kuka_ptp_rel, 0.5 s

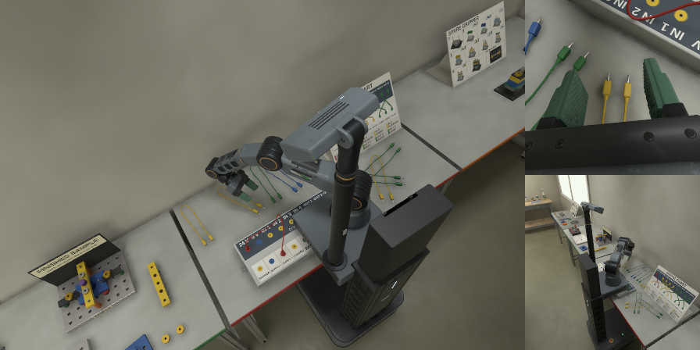R joints -39 63 67 6 106 -6, 377 278 117, -70 -44 -55, -61 77 16, 60. Torso joints 581. Base. Camera -374 478 1287, 56 -20 -81, -50 -85 -13

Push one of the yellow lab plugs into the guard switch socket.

PTP_REL {A1 1.26, A2 5.25, A3 -0.97, A4 0.94, A5 -2.17, A6 9.91}
